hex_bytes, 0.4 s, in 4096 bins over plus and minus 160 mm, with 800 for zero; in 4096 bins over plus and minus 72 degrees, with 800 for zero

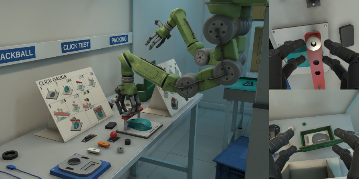R 116 197 1882, -57 74 35, 53 0 85, 74, tips 18 -45 146, 18 45 147, -18 45 147, -18 -45 147. L -29 462 1336, 1 100 0, -81 1 58, 35, tips 19 25 147, 18 -26 147, -18 -25 146, -18 25 146. Base. Camera 562, 0 25 97, 100 -1 0

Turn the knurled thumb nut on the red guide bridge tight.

8008008008008008006878008008008008008008008008008008008008478A37FD7F68022F8B8E800800800800800800800800800800800800800800800
